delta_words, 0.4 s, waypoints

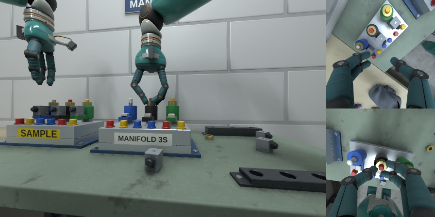R -37 -25 319, -1 100 0, 99 1 13, 11, tips 0 -15 144, 12 18 146, -12 7 143. L -357 -90 318, 0 100 1, 55 0 -83, 45, tips 0 31 145, 12 -31 147, -12 -31 146. Base. Head 6 0. Camera 104, 0 0 100, 100 0 0

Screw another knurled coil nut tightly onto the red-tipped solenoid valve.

R left 1 up 1 near 1 cw 15 close 10t500523487i500476489m500490496 L right 0 open 1t500501500i500500500m500500500 B500500500 E500500
